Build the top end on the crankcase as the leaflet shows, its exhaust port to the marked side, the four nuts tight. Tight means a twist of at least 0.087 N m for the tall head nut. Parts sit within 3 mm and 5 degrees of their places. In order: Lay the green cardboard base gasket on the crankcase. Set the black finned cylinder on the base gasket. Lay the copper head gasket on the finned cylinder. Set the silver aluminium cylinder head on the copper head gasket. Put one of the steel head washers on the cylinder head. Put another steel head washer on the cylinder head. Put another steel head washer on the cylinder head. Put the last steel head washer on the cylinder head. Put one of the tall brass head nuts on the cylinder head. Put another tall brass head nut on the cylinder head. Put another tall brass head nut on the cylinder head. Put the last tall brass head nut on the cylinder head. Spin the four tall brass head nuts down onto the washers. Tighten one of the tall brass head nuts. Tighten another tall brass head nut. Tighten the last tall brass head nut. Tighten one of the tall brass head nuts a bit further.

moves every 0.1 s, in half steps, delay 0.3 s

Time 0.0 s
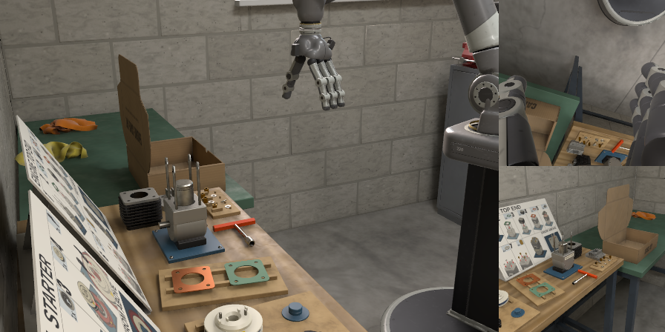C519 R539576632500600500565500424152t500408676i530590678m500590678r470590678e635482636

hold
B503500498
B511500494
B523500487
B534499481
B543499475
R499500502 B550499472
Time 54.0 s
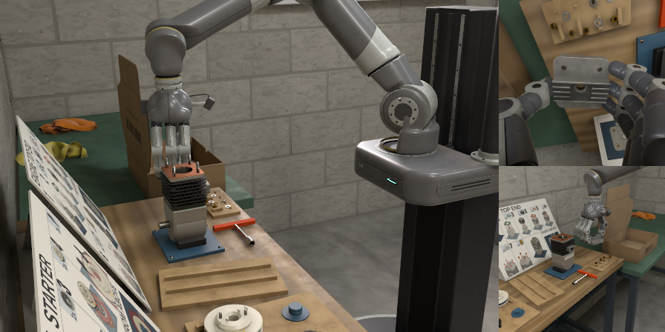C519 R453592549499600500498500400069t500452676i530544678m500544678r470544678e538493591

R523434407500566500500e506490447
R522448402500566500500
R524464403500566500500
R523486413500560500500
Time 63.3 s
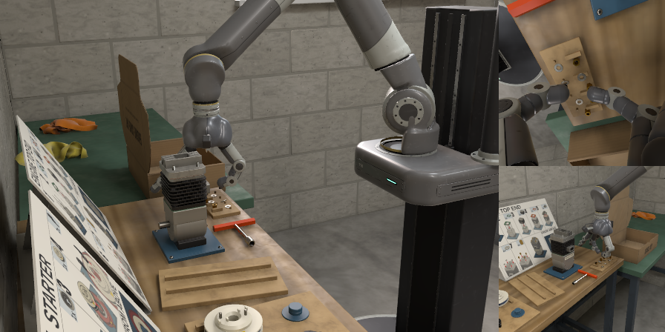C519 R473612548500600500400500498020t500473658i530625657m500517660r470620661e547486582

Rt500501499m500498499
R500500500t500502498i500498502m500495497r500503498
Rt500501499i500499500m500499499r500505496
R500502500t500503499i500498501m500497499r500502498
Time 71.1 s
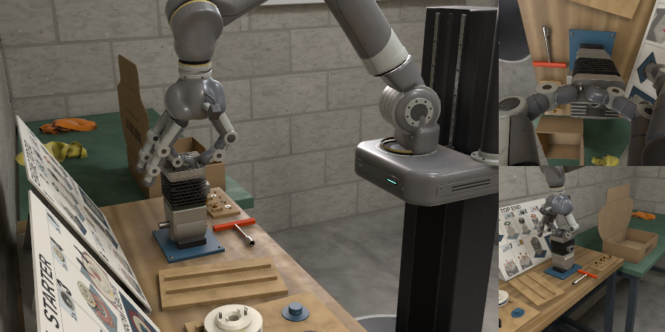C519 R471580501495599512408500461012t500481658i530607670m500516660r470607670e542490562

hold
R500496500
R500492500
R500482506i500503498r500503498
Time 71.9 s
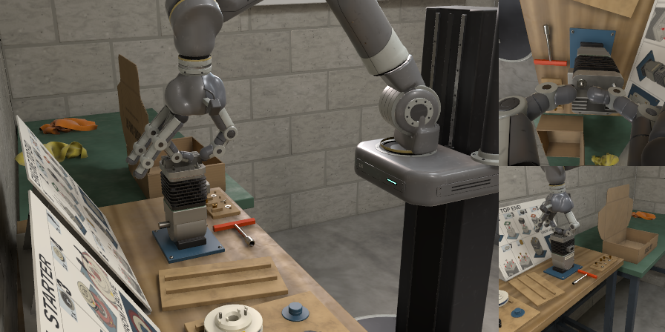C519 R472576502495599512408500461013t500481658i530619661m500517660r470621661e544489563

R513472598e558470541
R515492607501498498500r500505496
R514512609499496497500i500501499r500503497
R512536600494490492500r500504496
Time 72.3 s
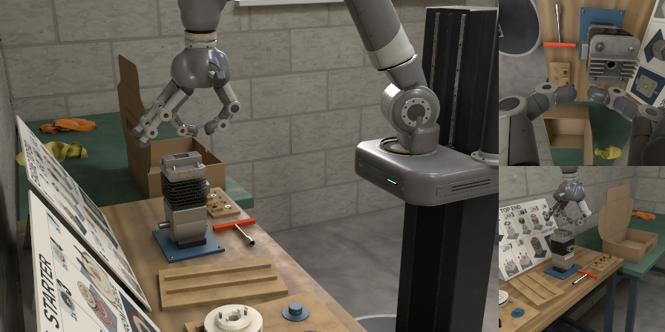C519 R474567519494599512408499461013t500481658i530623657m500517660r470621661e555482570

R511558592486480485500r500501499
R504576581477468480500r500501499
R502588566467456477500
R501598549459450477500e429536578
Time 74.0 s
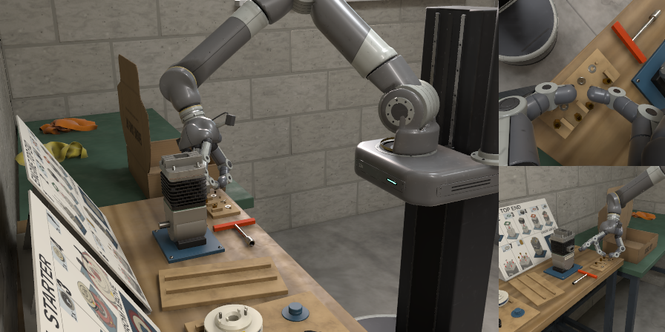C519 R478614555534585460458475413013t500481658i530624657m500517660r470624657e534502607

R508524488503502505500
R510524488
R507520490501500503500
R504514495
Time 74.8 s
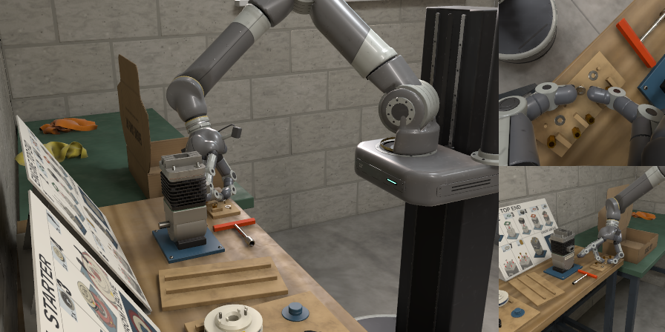C519 R480620552531587461458475412012t500482657i530624657m500517660r470624657e534502607

Rt500499502
hold
R500502500t500498503
R497498501
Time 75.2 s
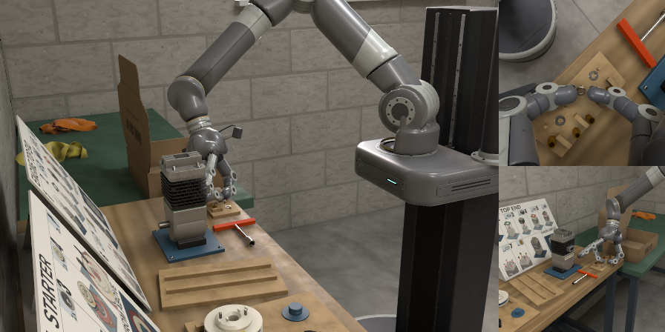C519 R480621552530587461459475412012t500482657i530624657m500517660r470624657e534502606

R496490505
R493480510
R489472513t500500499
R489470513
R492476512
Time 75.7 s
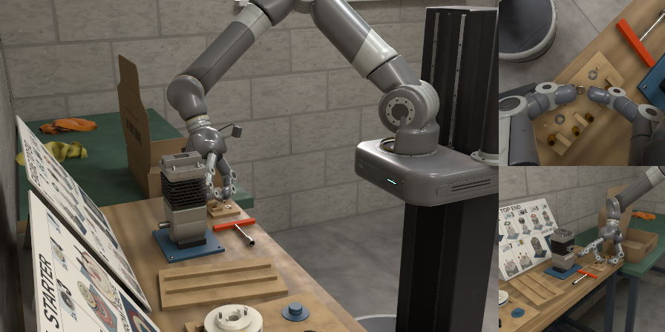C519 R480619553531587461459475412013t500481659i530624657m500517660r470624657e535501607

R494484506
R497490503
hold
hold
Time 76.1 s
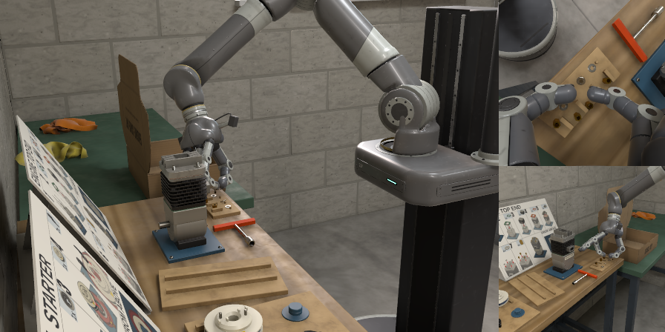C519 R478613556530587461459475413013t500481658i530624657m500517660r470624657e536500607

R500500500
hold
R500500500503504499500
R500500500505510497500
R503498499509520497500
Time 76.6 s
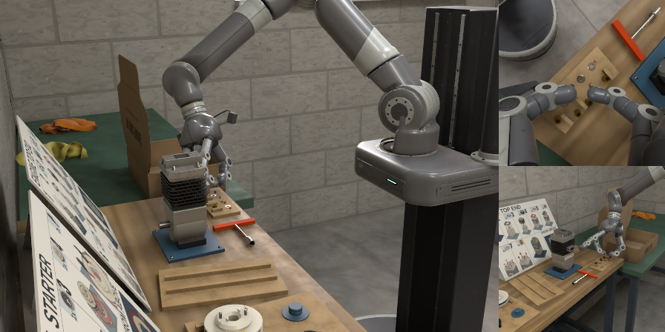C519 R477612556531587461459475413013t500481658i530624657m500517660r470624657e537500607

R503498497514534496500
R505498497519546493500
R505498497523556493500
R506498495525560495500
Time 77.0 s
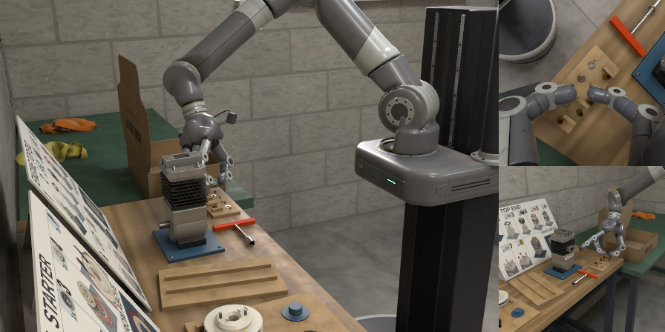C519 R478612556528588462448481417013t500481658i530624657m500517660r470624657e539497603

R506498495522562496500
R508498496520566496500
R505500497518566497500
R506500495515566498500
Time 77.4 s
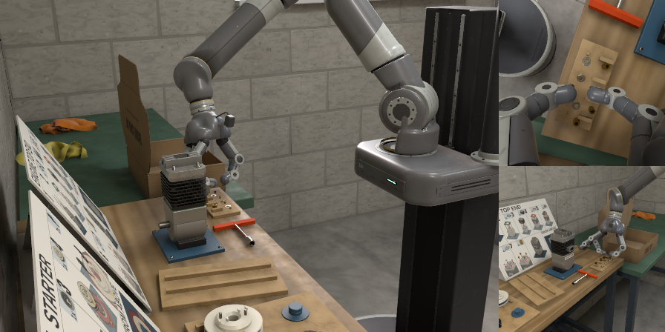C519 R478612555517593468416496446013t500481658i530624657m500517660r470624657e546489594

R508500496513566500500
R507500498511566499500
R505500497510568501500
R506500495508568502500
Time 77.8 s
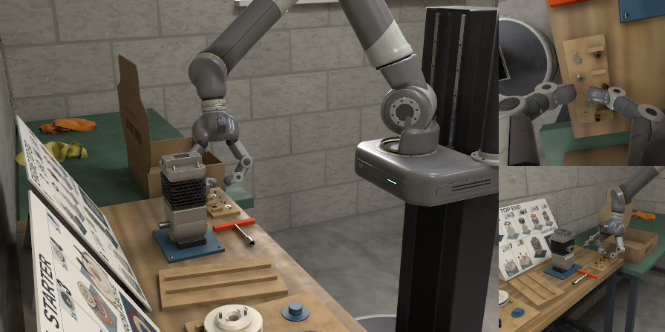C519 R479612554506596474401503488013t500481658i530624657m500517660r470624657e552485587

R506500495505566506500
R506500495502568507500
R508500496500568506500
R508502496500566506500
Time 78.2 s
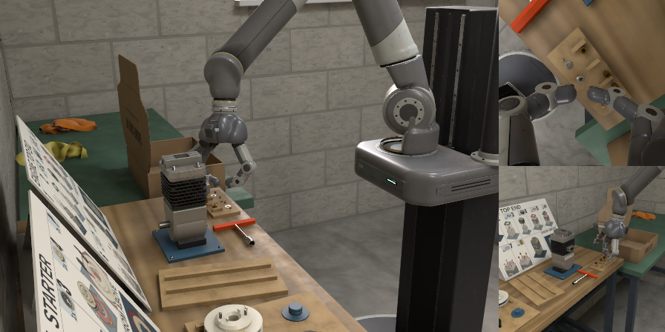C519 R480613554494598481408502540013t500481658i530624657m500517660r470625657e559481579

R505502497498564508500
R503502497495560509500
R505502497494554511500
R505502497495546509500
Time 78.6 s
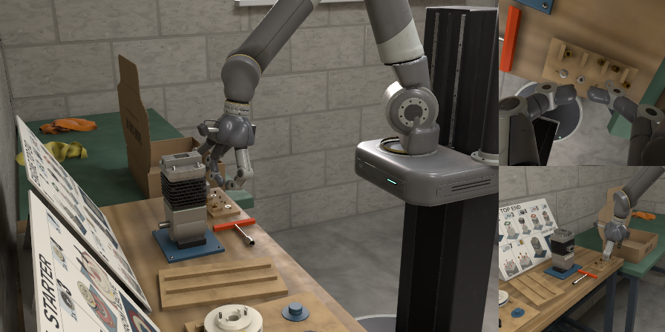C519 R481613553479597490446498584013t500481658i530624657m500517660r470625657e567478573

R503502499496532507500
R501502498496520505500
hold
hold
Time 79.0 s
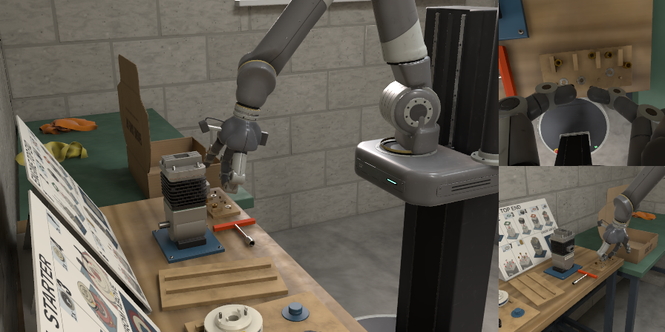C519 R482613553470595495482499598013t500481658i530624657m500517660r470625657e571477570

R499500502503492499500
R499500502503482497500
R497498501504470493500
R497498503507456492500
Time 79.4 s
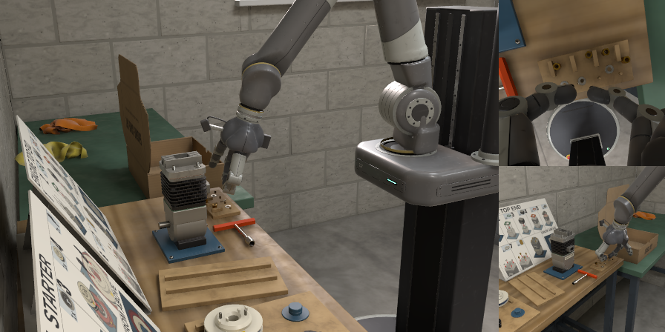C519 R482613552468595496487500599013t500481658i530624657m500517660r470625657e571477570

R495500503507446492500
R496500501506442489500e474506523
R495498503503438490500
R494500505502434492500
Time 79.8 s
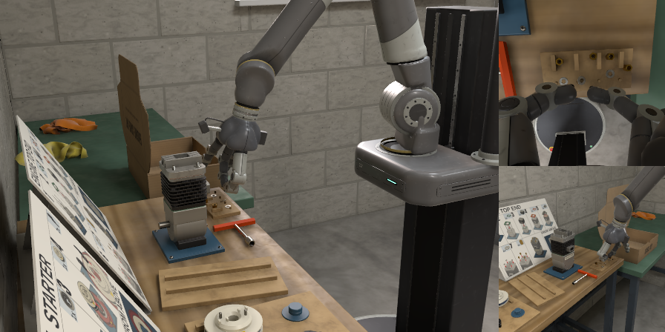C519 R482613553475596492460497592013t500481658i530624657m500517660r470625657e568478572

R495500503500432494500
R495500503498430493500
R494500505497432495500
R495500503495432496500
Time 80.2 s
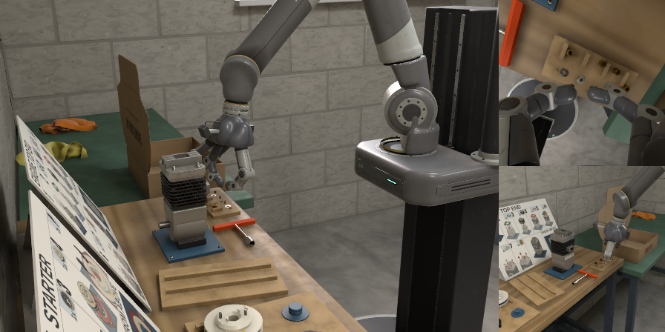C519 R481613553485598487426498567013t500481658i530624657m500517660r470625657e563479576

R495500503492432498500
R494502505490434499500
R495502503487434500500
R497502503485434502500
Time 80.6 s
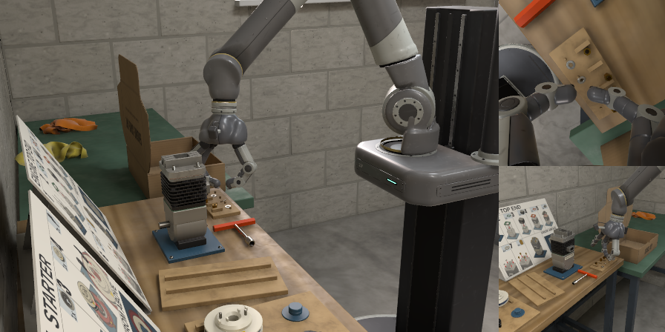C519 R480613553499598479401502512013t500481658i530624657m500517660r470625657e554483584

R497502503483434501500e464528547
R494502505480434502500
R492502504478436504500
R496502501477438505500
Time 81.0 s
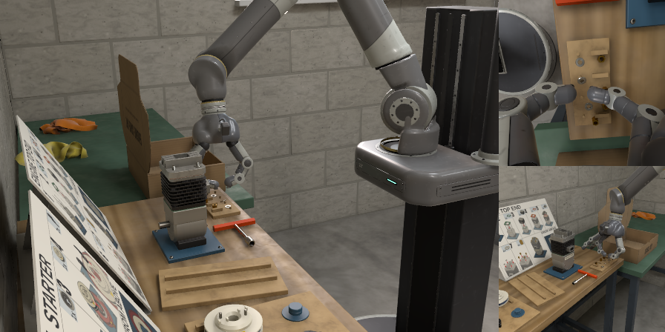C519 R480613554512595472408500461013t500481658i530624657m500517660r470625657e547488592

R497502501479444508500
R497502503479452506500
R497502501484464503500
R498502499489478503500
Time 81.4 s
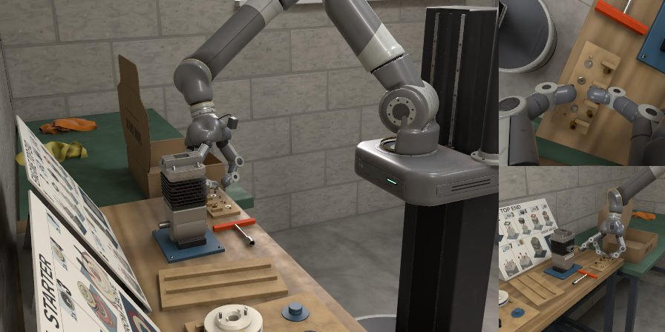C519 R479614555524591465438487423013t500481658i530624657m500517660r470625657e540495602

R500500500496490501500
hold
R500500500500500500500
R500500500
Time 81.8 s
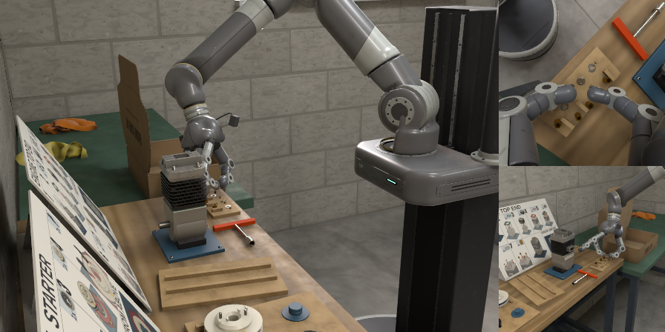C519 R478614555530588462458476412013t500481658i530624657m500517660r470625657e537499606

hold
R501504498
R501510496
R504518493
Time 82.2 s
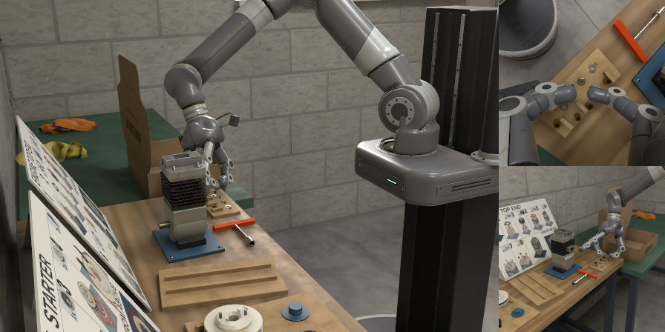C519 R478614555530588462459476412013t500481658i530624657m500517660r470625657e537499606

R507524490
R507524490
R505522491
R504514495
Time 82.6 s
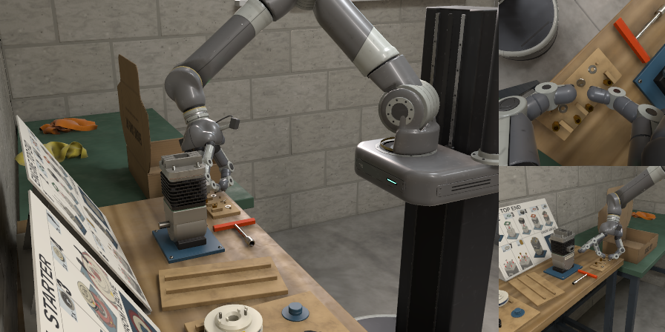C519 R479616554530588462459476412013t500481658i530624657m500517660r470625657e536500606

R503506497
R503504499
hold
hold
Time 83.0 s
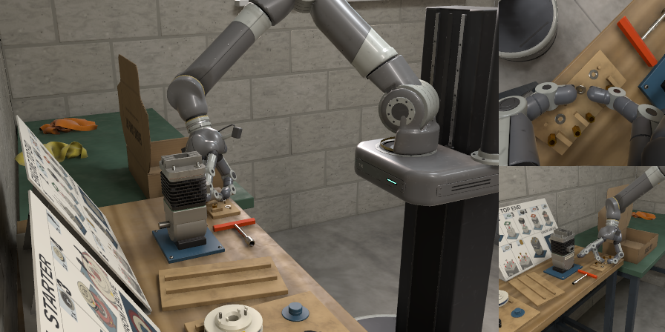C519 R480620552530588462459476412012t500481657i530624657m500517660r470625657e534501606

Rt500503501m500495500
hold
Rt500503501m500495500
Rt500503501m500495500
Rt500503501m500495500
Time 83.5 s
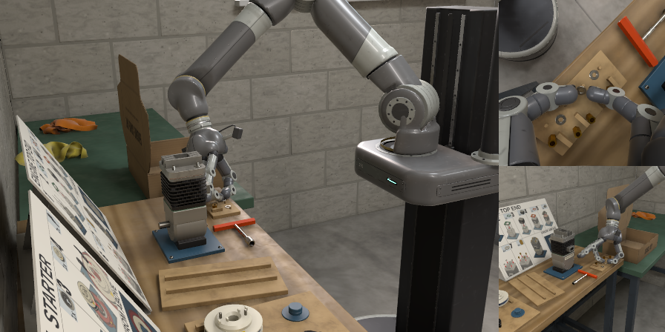C519 R480621552530588462459476412007t500484657i530624657m500514660r470625657e534501606

Rt500503501m500500499
Rt500503501
Rt500503501
Rt500498501i500500501m500497499
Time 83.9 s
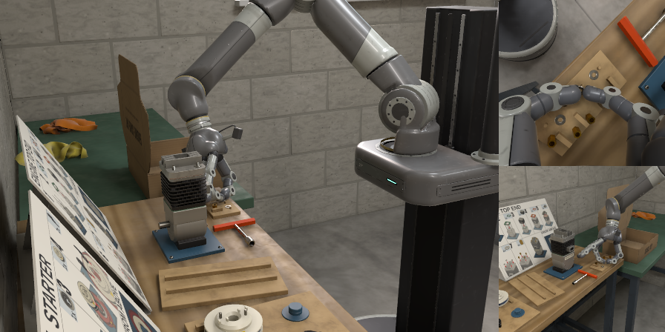C519 R480621552530588462459476412000t500487657i530624657m500511661r470625657e534501606

Rt500499499i500498502m500493497r500496504
Rt500500499i500493506r500493506
R500500500i500493506r500493506
R499494502i500492506m500495497r500492506
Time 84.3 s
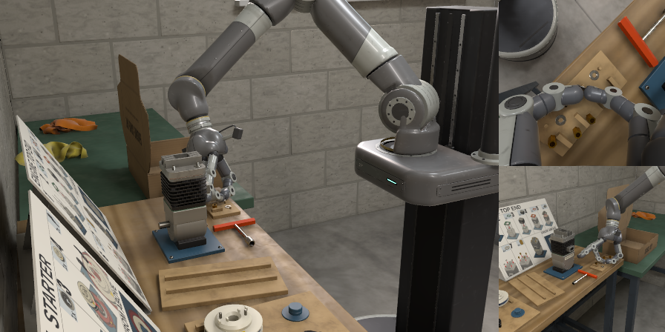C519 R480621552530588462459476412000t500489657i530625657m500512661r470624657e534501606

R497484503i500492506r500492506
R497476503i500492506r500492506
R499472502i500492505m500496498r500492505
R499474502i500492505r500494504
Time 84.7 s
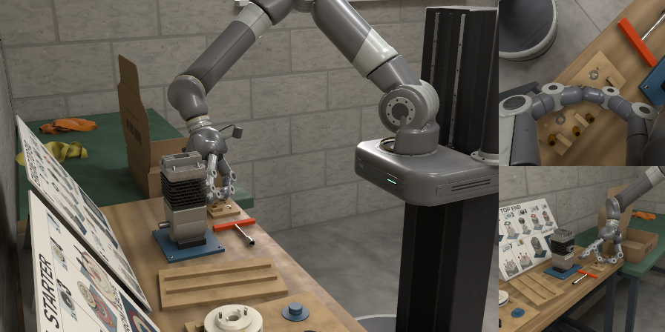C519 R480619552530588462459476412000t500489656i530615665m500509659r470614665e535501606

R498480499i500492504r500496503
R498486499t500501500i500493504r500496502
Rr500498501
hold
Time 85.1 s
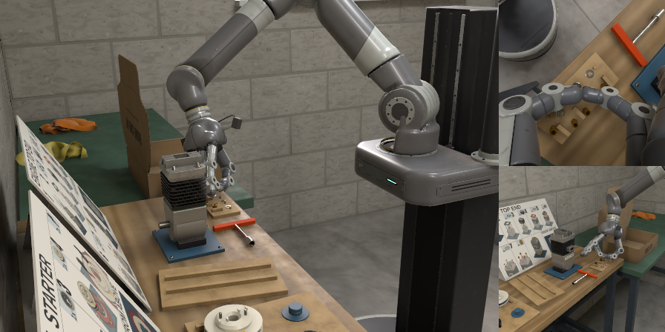C519 R480614553530588462459476412000t500489656i530605671m500508659r470607671e537498605

Rt500500501i500501500m500498499r500499500
Ri500505497r500501499
Ri500506497m500499499r500503498
R497500503t500498501i500511493m500502500r500510494
R493498508t500494501i500516489m500506500r500516489
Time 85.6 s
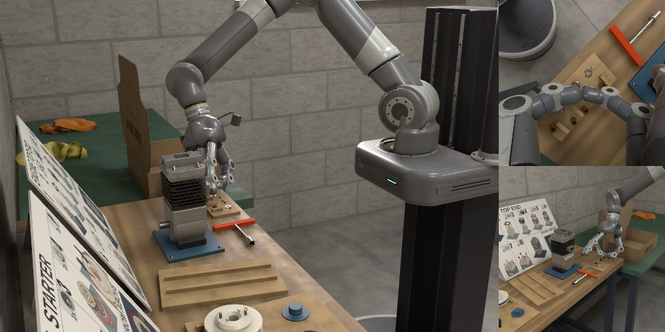C519 R480613553530588462459476412000t500488657i530603673m500509660r470603672e538498605

R492496512t500493501i500515488m500507500r500516489
R492498512i500512491r500512491
R493498508
R494498505
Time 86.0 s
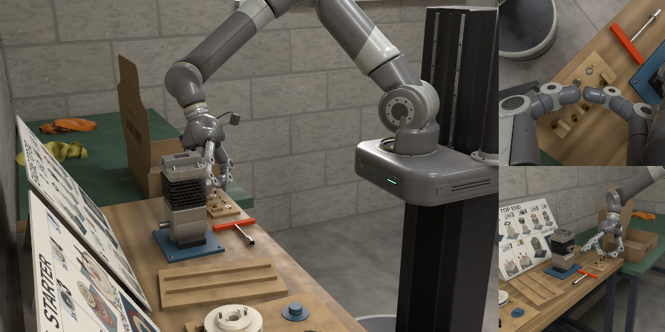C519 R478613554530588462459476412006t500484658i530618662m500513660r470619662e537499605

R497498503
hold
hold
R502500501503504499500
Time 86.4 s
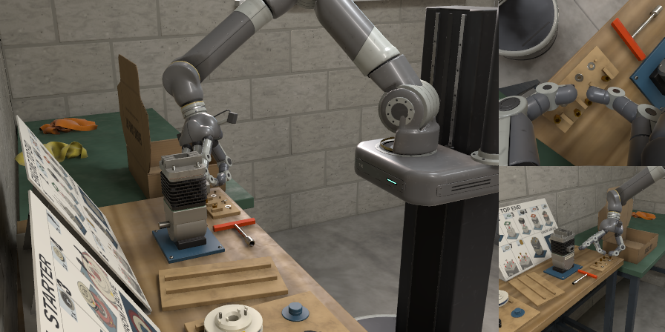C519 R477612556530587462459476412011t500482658i530625657m500516660r470624657e537499606

R502502501505512497500
R504502501506526495500
R506504502507536492500
R507504504509544490500
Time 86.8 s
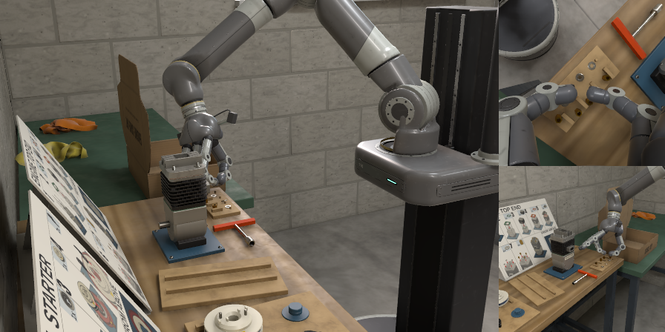C519 R477612556529588462455478414011t500482658i530625657m500516660r470625657e537498605

R508506502509550490500
R508506502507548490500
R505504504505540491500
R502504501504528495500
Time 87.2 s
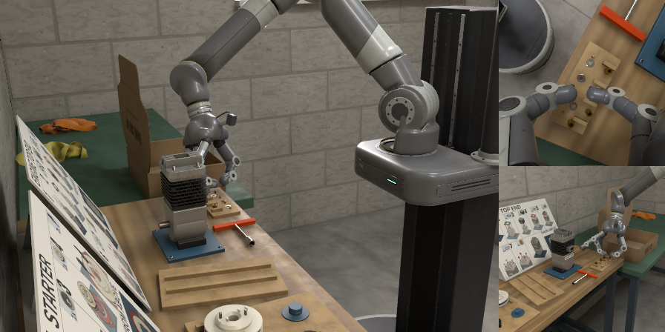C519 R479614556522589459427488432012t500482658i530625657m500516660r470625657e541494602

R502502501501518496500
R500500500501508498500e502500507
hold
hold
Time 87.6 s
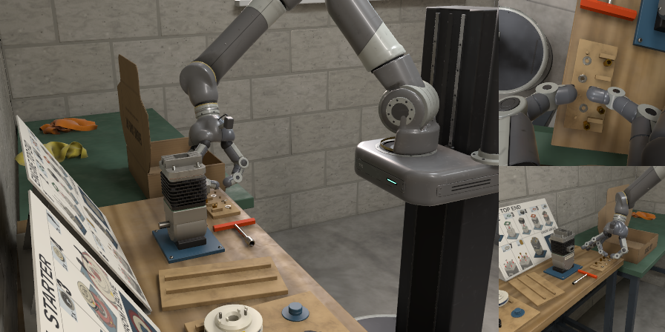C519 R479614556517589457413494451012t500482658i530625657m500516660r470625657e544492600

hold
R503504497
R504510495
R505518491500498500500
R506524489
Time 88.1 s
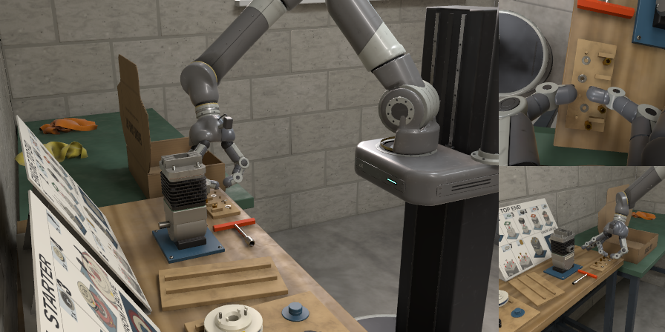C519 R479615557517589457413494452012t500482658i530625657m500516660r470625657e544492601

R506526489502498501500
R503520490
R502512492
R501506496
